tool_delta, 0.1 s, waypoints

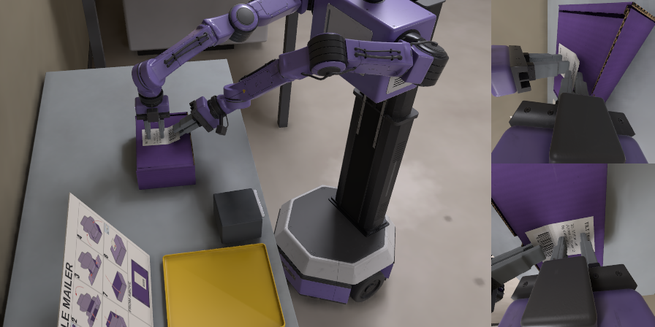R -247 1057 1255, -1 100 0, -99 0 -16, 28. L -178 1051 1266, -84 53 -13, 52 85 9, 9. Base. Camera 1147, 2 68 73, 100 -2 0

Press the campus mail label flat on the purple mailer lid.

R500500504500500499501 L499499499500500500501 B500500500
